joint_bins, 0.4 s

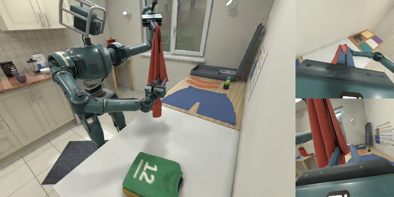R joints 71 16 -85 64 11 54 -114, 525 108 1164, -11 95 28, 99 11 0, 31. L joints 102 51 -49 108 -86 73 21, 465 133 1435, 65 -63 -42, -70 -71 0, 3. Torso joints 479. Base. Camera 886 -539 1460, -51 70 -49, 82 57 -3

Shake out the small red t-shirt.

128 128 128 128 128 128 128 72 128 128 128 128 128 128 128 1 128 128 128 128
